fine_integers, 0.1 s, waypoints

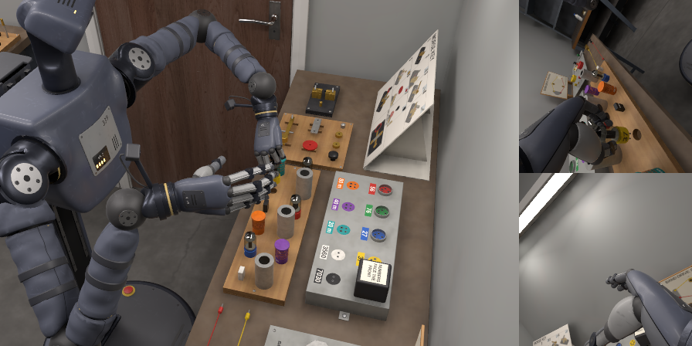R 498 -90 385, 33 93 -14, 92 -28 29, 96, tips 15 -12 123, 21 106 124, 4 106 125, -13 107 122, -28 104 102. L 438 274 59, 36 4 -93, -12 99 0, 23, tips 15 -27 124, 24 -64 126, 6 -65 125, -10 -40 61, -21 -40 55. Base. Camera 789 -816 1072, -25 70 -67, 94 34 0
49797,-9028,38532,-14507,-13886,-15552,9600,1495,-1204,12306,2111,10564,12424,395,10632,12533,-1254,10667,12163,-2814,10435,10223,43812,27402,5874,-1618,27717,280,2272,1506,-2698,12444,2408,-6434,12560,634,-6505,12526,-955,-4024,6068,-2078,-3997,5512,0,0,0

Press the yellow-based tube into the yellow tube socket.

49845,-9045,38509,-14508,-13882,-15552,9600,1492,-1200,12307,2112,10562,12425,393,10631,12533,-1256,10666,12164,-2815,10434,10224,47560,25139,11252,-2801,27730,454,887,1703,-4301,11943,2287,-5629,12350,628,-5888,12325,-952,-4116,5686,-2101,-4077,5249,19,0,-14
